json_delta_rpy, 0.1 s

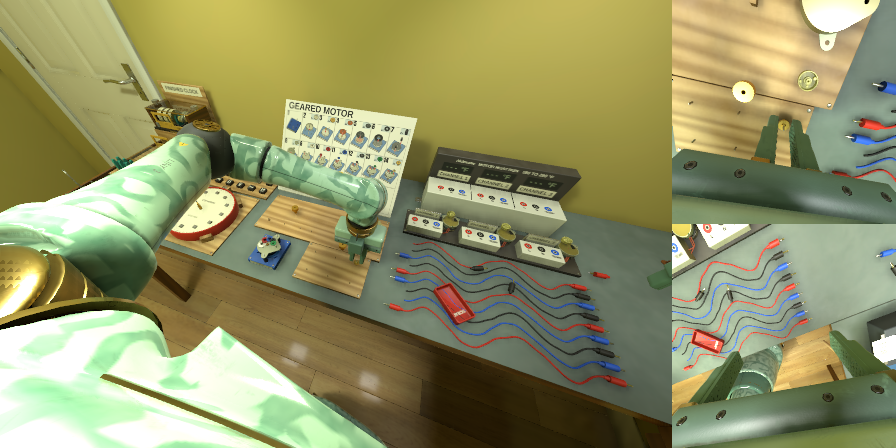R 519 -356 232, 0 0 -100, 0 -100 0, 110. L 464 153 29, 0 0 -100, 18 -98 0, 16. Base. Camera 148 39 530, 58 33 -74, 49 -87 0

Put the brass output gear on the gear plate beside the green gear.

{}
